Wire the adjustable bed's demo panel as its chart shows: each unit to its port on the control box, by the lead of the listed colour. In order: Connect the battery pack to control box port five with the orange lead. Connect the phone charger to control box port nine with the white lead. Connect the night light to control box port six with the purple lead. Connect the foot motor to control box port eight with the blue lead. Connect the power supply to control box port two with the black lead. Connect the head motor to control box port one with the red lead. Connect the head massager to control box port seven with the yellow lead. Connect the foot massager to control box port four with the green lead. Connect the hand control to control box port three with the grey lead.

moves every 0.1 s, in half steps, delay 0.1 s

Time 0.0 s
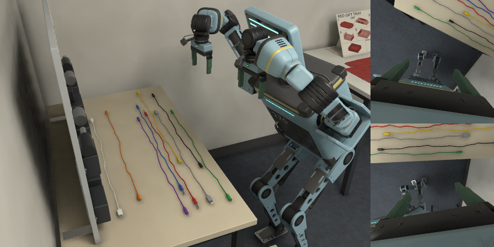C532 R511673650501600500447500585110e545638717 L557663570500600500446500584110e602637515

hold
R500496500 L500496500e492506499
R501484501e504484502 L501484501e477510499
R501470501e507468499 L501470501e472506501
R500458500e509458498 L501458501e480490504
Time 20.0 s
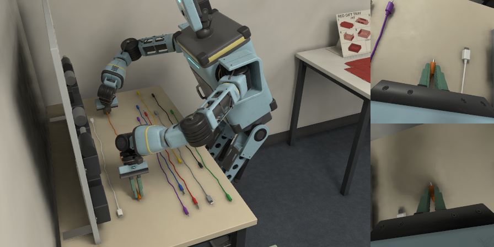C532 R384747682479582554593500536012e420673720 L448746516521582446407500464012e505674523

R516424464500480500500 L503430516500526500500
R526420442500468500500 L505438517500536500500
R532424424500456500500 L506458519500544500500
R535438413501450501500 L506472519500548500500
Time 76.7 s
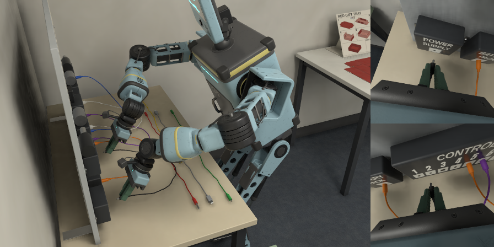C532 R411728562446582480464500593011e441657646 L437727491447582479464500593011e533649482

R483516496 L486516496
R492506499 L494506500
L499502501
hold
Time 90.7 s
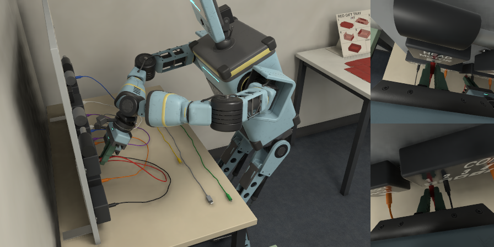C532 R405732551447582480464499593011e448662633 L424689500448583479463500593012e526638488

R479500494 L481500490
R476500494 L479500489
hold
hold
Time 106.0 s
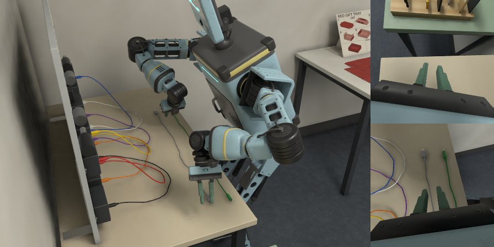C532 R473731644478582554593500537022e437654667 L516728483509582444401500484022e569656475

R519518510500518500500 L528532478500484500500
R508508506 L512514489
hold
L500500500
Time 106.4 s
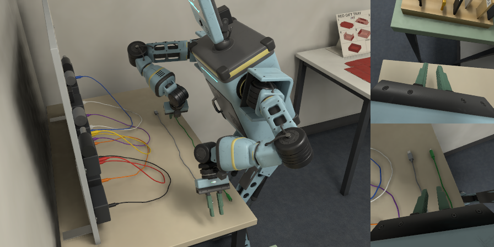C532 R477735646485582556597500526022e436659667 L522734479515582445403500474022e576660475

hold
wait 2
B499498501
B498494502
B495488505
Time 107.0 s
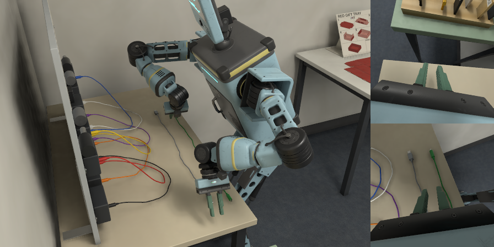C532 R477734647485582556597500526022e436659668 L522734479515582445403500474022e577660476

B492481508
B490475510
B489471511
B487468512
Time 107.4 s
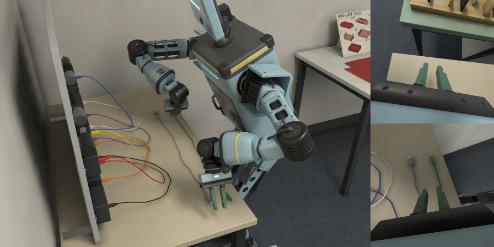C532 R476734654483582555596500528022e435659673 L526734488516582445404500472022e580660484

R500502500 B487467513
B486466514
R500500500 B487466514
B488469513
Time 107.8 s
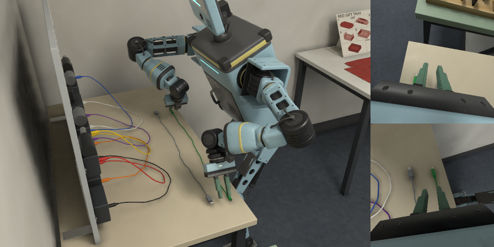C532 R475735667481582555595500532022e433659684 L531734503518582446405500468022e585660501

B489473511
B490477509
B492482507
B495488505
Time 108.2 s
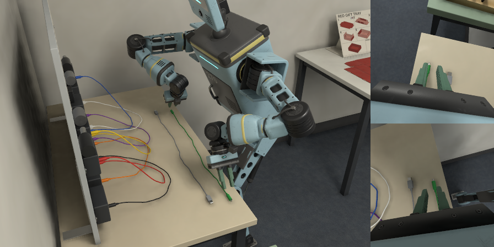C532 R474735677479582554594500535022e431659693 L535734515520582447406500465022e589660515

hold
hold
hold
hold
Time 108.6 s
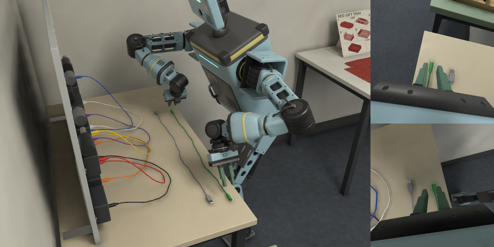C532 R473735678479582554593500536022e431659695 L535734517520582447407500465022e590660519

hold
hold
hold
hold
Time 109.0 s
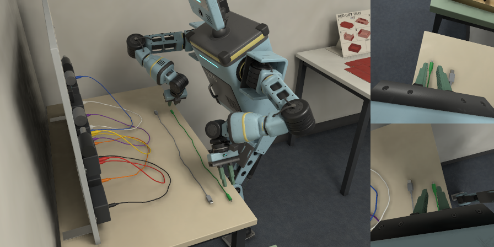C532 R473735679479582554593500536022e431659695 L535734517521582447407500465022e590660519

R500512506 L500512497
R496526511 L500526494
R495540515 L501540492500498500500
R496546517499502499500 L502546490
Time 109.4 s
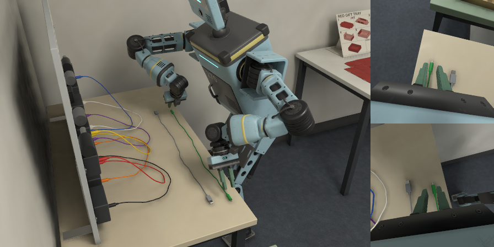C532 R473738680479582554593500536022e431661696 L536738516521582447407500464022e589661519

R496538514 L502538493
R497526508 L500526497
R500522503 L500520500
R500520500 L500520500
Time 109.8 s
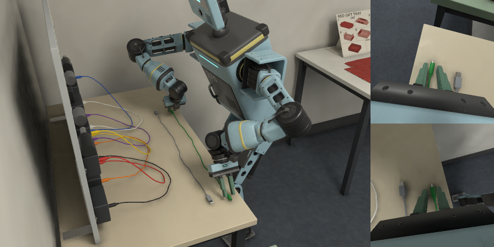C532 R472746683480582554594500535022e430666698 L536745515521582447407500464022e586663518

R500514500 L500516500
R500510500 L500510500
hold
hold
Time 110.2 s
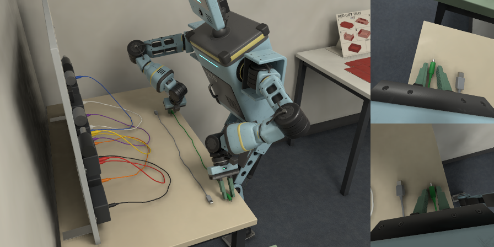C532 R472748683480582554594500535022e431668698 L536748515521582447407500464022e585663518

R500506497
R502506496499500501478 L500504500500498500478
hold
hold
hold
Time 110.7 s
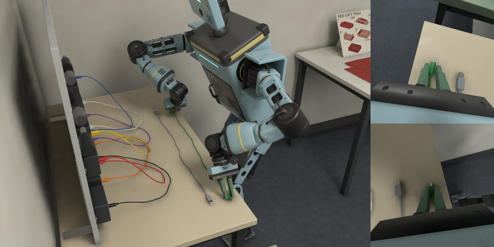C532 R473748683480581554594500535012e431669697 L536748515522582446407500463012e584663518

R495502494 L497502500
R493492493 L496490501501502501500
R493476493499498501500 L491470502501504501500
R493454493500494500500 L485444508500506500500
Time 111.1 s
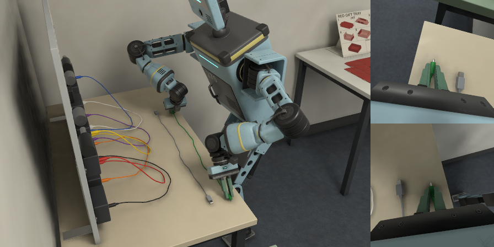C532 R472748682480582554594500535012e431668697 L536747515521582447407500463011e585663518

R489436488500492500500e497446500 L474426515500510500500
R477422480501486499500 L447420528500520500500
R466418474501480499500 L425424542499528499500
R457416469500476500500e507414507 L408440560499534499500
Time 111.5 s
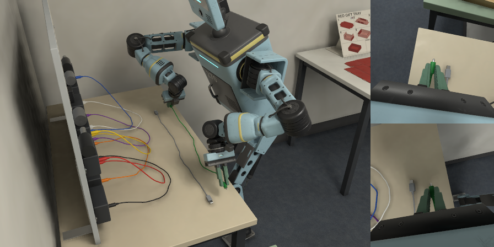C532 R470735679476582552591500542012e430657698 L529733518516582445404500472011e585660518

R450416467501472501500e514400504 L402460570500536500500
R446416463501470501500e513416512 L405474576500536500500
R444418461500470500500e518418524 L407482579500534500500
R444420464500468500500e526416523 L408486584500534500500
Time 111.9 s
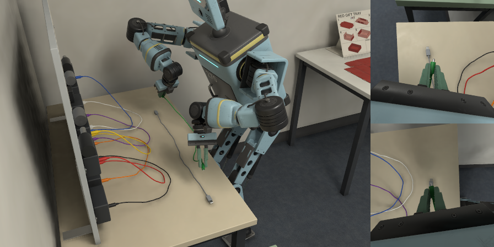C532 R459716672466582546581500559012e433639700 L508722533501582442400500498011e564655517

R443418462500468500500e522432531 L410486585501534501500
R441418461499468501500e518452535 L413484585501534501500
R439422461500466503500 L413486585500534500500
R435430459501462501500 L413486585500534500500
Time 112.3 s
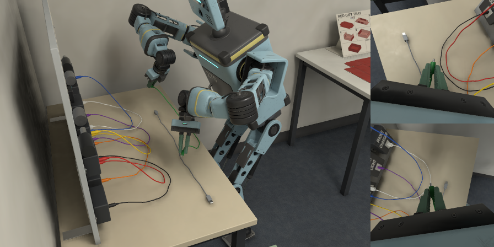C532 R446698663456582537564500577012e437624707 L488719551486582444403500524011e540652523

R429438456501460501500 L413486585500534500500
R425454457499458501500 L411486584501534501500
R423468458499458501500e501500528 L409488581501536501500
R422482460501456501500e494512524 L403492572500536500500
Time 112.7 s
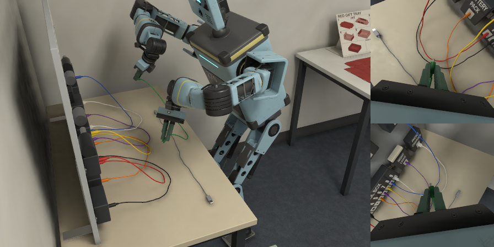C532 R431685654447582522539500592012e439621714 L469716570473582449412500548011e521650534

R422490460501456501500e487528522 L396498557500538500500
R420498461499458501500e489528523 L386512534501538501500
R422504460499458501500 L383524513501538501500
R420506458499456501500 L383530494501538501500
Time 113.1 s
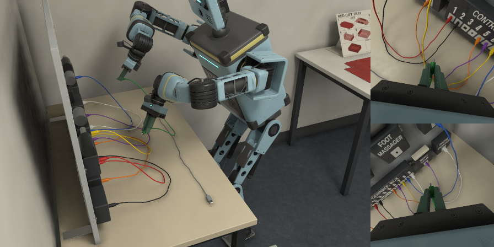C532 R414682645443582505508500600012e437625718 L446716583460582459429501570011e510651544

R419512457499456501500 L385534484500536503500
R423518461500462500500 L393536482500532503500
R429522464500470500500 L400536484500528503500
R441522469499478501500 L415532485500524500500
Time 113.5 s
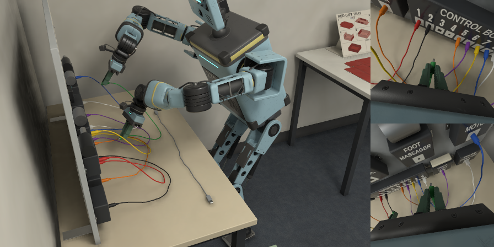C532 R396684636444582487477500597012e434631720 L421723581451582471450500586011e505657550

R451520474499484501500e494514484 L426528485500518500500
R460516479500490500500 L441520485500512503500
R467514484500494500500 L456516486500506503500
R477510489 L470512487
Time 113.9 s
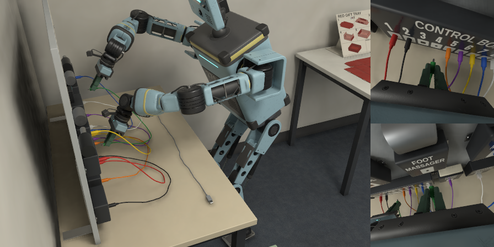C532 R384688631446582480465500594012e433635716 L405729579447582478462500593011e500663557

R485506492 L481506490500502500500
L492502494
R499500499 L499502499
hold
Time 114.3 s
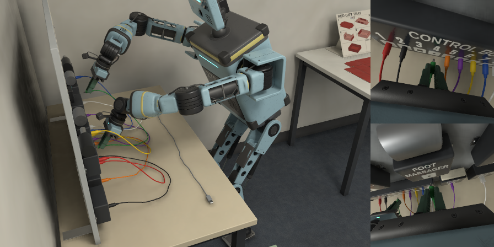C532 R381690629446582480464500593012e432636714 L400731577447582480464500593011e498665560

hold
hold
hold
hold
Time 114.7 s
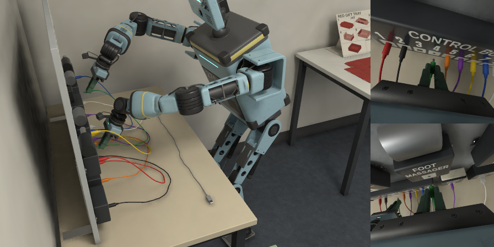C532 R381690629446582480464500593012e432636714 L400731577446582480464500593011e498665561

R501500499
hold
hold
hold
R497500500 L499500499
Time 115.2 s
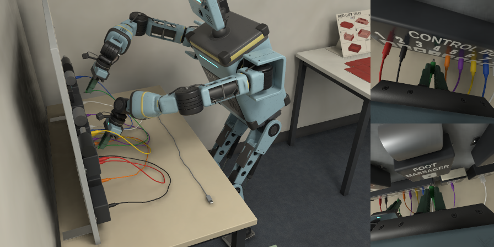C532 R381690629446582480464500593012e432636714 L400731577447582479464500593011e498665561

R493500498500498500500 L495500497
R490500495 L493500498
R490500495 L493502498499498501500
R490500495501500501500 L492502497
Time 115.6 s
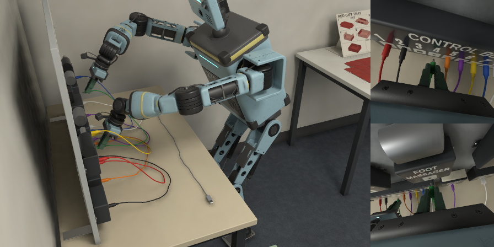C532 R379690628447582479463500593012e432637713 L399731577447582479464500593011e498666561

R489500496 L492500497
R490500498 L490500495
R490500498 L490500495
R489500496 L490500495
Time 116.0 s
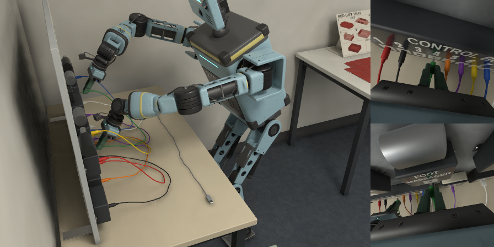C532 R377690628446582480463499593012e432637712 L397732576446582478463500593011e497666563

R490500495 L490498495
R489500494 L488500495
R486500493 L485500495
R483500493 L483500493
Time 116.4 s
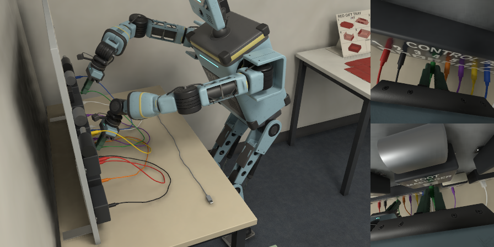C532 R376690627447582480464499593012e432638710 L396732575447582479463500593011e496667565

R482500492 L481500493
R478500490 L478500490
R475500490 L476500491
R479500492 L479500492
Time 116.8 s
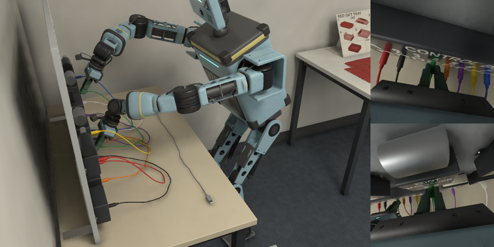C532 R374690626447583481464499593012e432638708 L394731575448583479463501593011e495668567

hold
hold
hold
R486500493498500504511 L485500495500500506511
R492500494 L492500497
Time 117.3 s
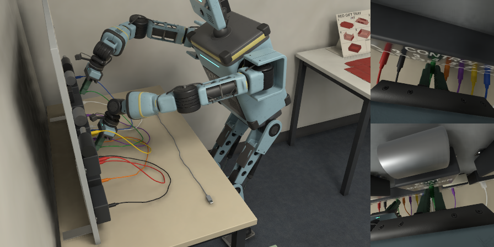C532 R374690626448583481464499593012e432639708 L394731575448583479463501593011e495668568

R501504499 L503506500
R507504499499498501500 L507504502
R507502502 L507500502
R507496505 L508496503
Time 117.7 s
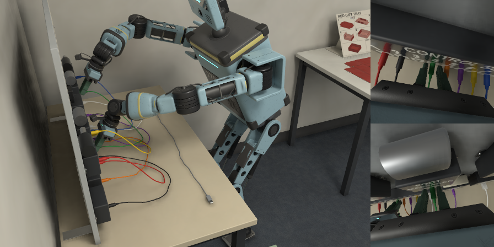C532 R374690626447582480463499593023e432638709 L394732574447582479463500593022e495668566

R515490508500504500500 L519486507500498500500
R526480512500508500500 L535470509500494500500
R547468520499514499500 L561456515500486500500
R565462531499522499500 L588452524501480499503
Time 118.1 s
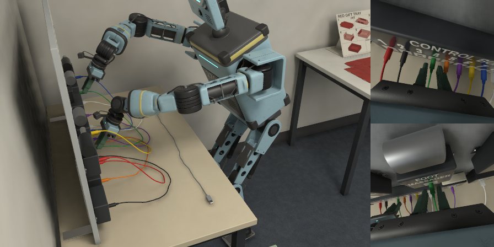C532 R377688628446582481466499594023e432636711 L398728576447582477461500592022e497664561

R577470539499528499500e513464523 L605456528500474497500
R584482541499534499503e515462516 L614466530500470497500
R584492541501538499500 L617476527501466499500
R584498541501540499500 L620480524501464499500
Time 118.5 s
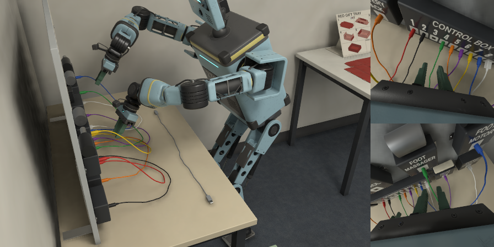C532 R393681635443582491485500599026e435629716 L420719582452582468445500583025e503654552

R581504540500540497500 L623484512500462497500e517474483
R581508543500540497500 L625488499499460499500
R581514543501540499500 L620494469499458499500
R577522542501540499500 L610498440500458497500
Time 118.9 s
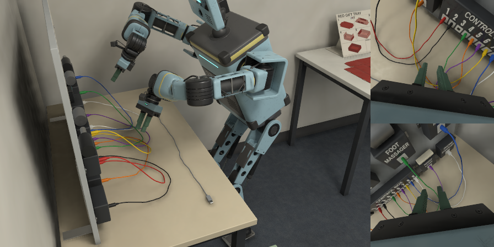C532 R411681644443582508515500599026e437625716 L447715585462582456424499565025e508649547

R571536541501540499500e501496483 L599506418500460497500
R565550544501540499500e497504484 L589510408500460497500
R558560545500538497500e494514481 L583512403500462497500
R553570544500538497500e488526484 L581510402500464497500
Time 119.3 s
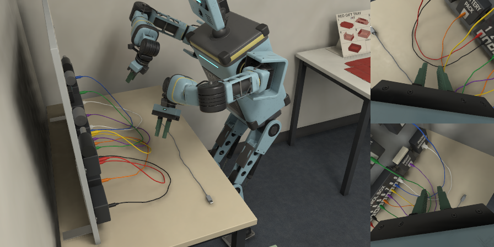C532 R427688654448582525543500590026e437624713 L469715569477582447408499539025e520649535

R548574543500538500500 L581512402500464500500
R548576543500536500500 L581512402500464500500
R547576541501534499500 L581512402499464499500
R544580541500534497500 L581514404499464499500e595508469
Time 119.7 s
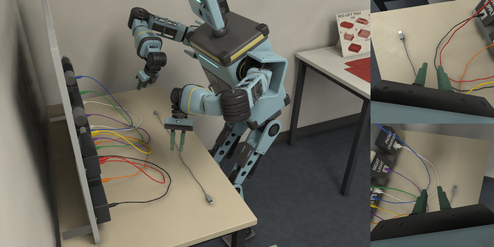C532 R438704664457582538567501575026e434631710 L487718547492582443401499513025e540651523

R542582538499536499500 L581524407500462500500e592512477
R537578536500536500500 L578534413500462500500e585518484
R535578533500534500500 L573550422500464500500
R531574529499532499500 L564560433500464500500
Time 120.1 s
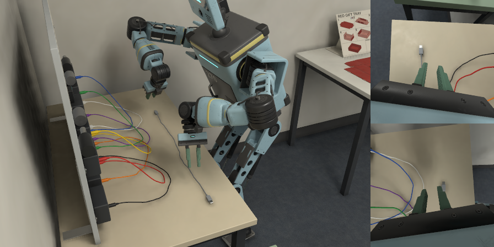C532 R447721672469582548584500554026e431643707 L504723527508582443401500485025e561654518

R521556521499526499500e496536498 L545550455499472499500
R511536512500516500500 L527534473499484499500
R504518504500508500500 L511518488500492500500
hold
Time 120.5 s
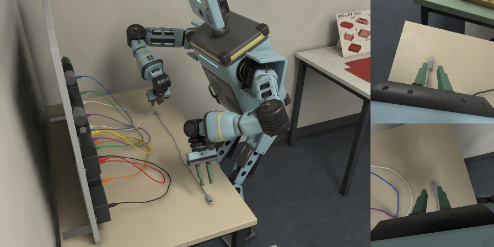C532 R452734677478582553593500537026e430651706 L515733516520582446406500465025e569659517

hold
hold
R500500500
L500502500
R498512504 L500512497
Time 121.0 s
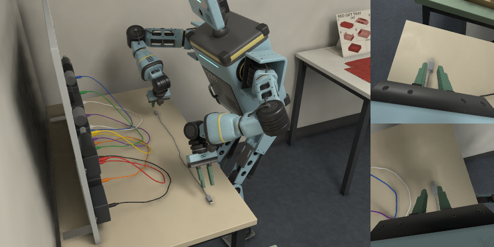C532 R452735677479582553593500536026e430652706 L515734516521582446407500464025e569659517

R498524507 L503524495
R498538510 L503536492500498500500
R495546510 L504544489
R497538508 L502540490
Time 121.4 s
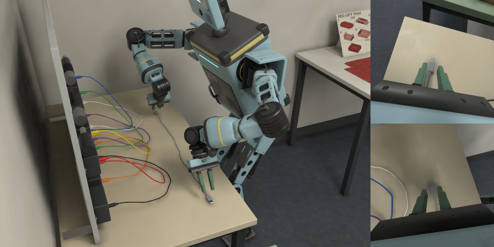C532 R452741679479582554593500536026e429655706 L516740514521582447407500463025e568661517

R498526504 L500526494
R499522501 L501520499
R500520500 L500520500
R500514500 L500516500
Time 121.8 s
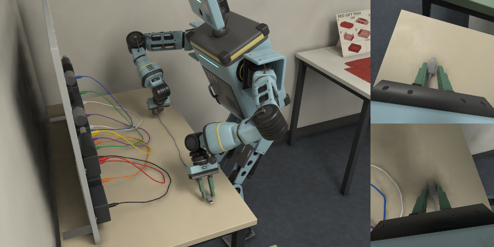C532 R452747680479582554593500536026e429659706 L516746513521582447407500463025e567664517

R500510500 L500510500
hold
hold
hold
R501504499500500500475 L500504500500498500475
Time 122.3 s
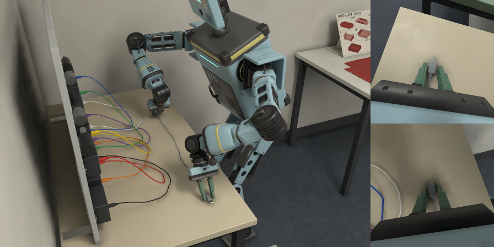C532 R452748680479582554593500536025e429661706 L516748513521582446407500463025e566665517

hold
hold
hold
R495502497 L496502498
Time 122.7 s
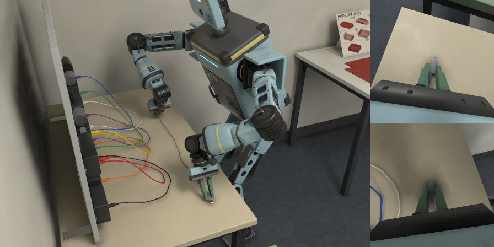C532 R452748680479581554593499536016e429661705 L517748513522581446408500462016e566665517

R495490497 L494488500501502501500
R496474496499496501500 L494468502501504501500
R498450491500492500500 L491440508500508500500e511472498
R495434488500488500500e503452500 L484420515500512500500
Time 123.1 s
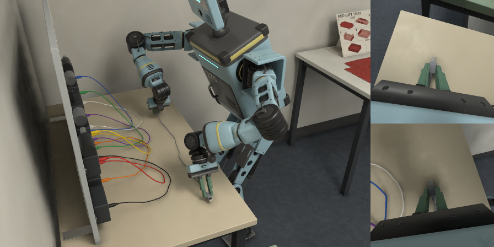C532 R451744679478582553592500538016e429659706 L515743514520582447407500464016e567664517

R490420482500480500500e506440500 L467406529500524500500
R482410473500470500500e508432501 L449404545499534499500
R475416466501462499500 L432428565499540499500
R471422461503458500500 L420452581499544499500
